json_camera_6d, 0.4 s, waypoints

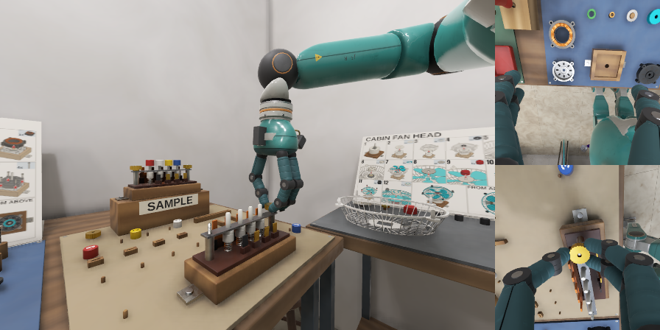R 43 68 345, -5 100 5, 63 7 -77, 15, tips 0 -16 146, 12 16 146, -12 17 146. L -434 -111 -70, 0 100 2, 70 -2 72, 126, tips 0 75 145, 12 -74 147, -12 -74 147. Base. Head -46 1. Camera 160, 0 -100 -2
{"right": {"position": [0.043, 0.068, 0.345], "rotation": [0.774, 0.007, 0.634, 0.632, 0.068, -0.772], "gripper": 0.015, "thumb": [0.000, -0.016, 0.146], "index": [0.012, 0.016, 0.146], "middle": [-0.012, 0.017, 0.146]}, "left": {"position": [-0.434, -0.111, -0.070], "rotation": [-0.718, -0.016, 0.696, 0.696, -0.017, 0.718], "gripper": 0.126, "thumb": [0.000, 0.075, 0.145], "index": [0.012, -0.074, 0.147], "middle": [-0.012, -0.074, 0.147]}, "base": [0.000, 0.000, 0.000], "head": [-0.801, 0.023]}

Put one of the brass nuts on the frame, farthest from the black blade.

{"right": {"position": [0.043, 0.068, 0.345], "rotation": [0.773, 0.007, 0.634, 0.632, 0.067, -0.772], "gripper": 0.023, "thumb": [0.000, -0.021, 0.146], "index": [0.012, 0.021, 0.146], "middle": [-0.012, 0.021, 0.146]}, "left": {"position": [-0.434, -0.111, -0.070], "rotation": [-0.718, -0.015, 0.696, 0.696, -0.016, 0.718], "gripper": 0.126, "thumb": [0.000, 0.075, 0.145], "index": [0.012, -0.074, 0.147], "middle": [-0.012, -0.074, 0.147]}, "base": [0.000, 0.000, 0.000], "head": [-0.799, 0.025]}
